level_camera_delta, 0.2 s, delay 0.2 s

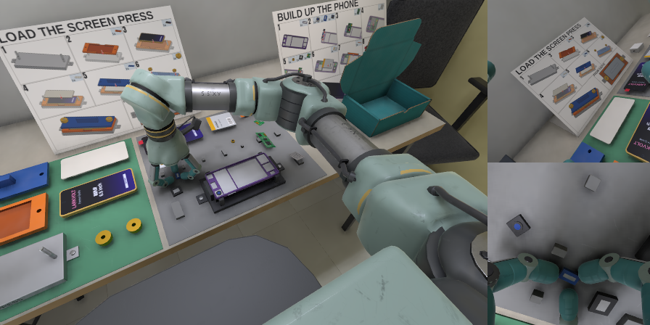R -167 482 369, 0 100 0, 37 0 -93, 21, tips 0 -19 133, 16 9 132, -16 9 133. L -462 238 223, 25 6 97, 97 1 -25, 142, tips 0 82 147, 71 -41 147, -71 -41 147. Base. Head -27 49. Camera 1284, 0 76 65, 100 0 0

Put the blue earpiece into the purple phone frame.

R501500499500500500485t500508500i493497500m507495500 L500500500 B500500500
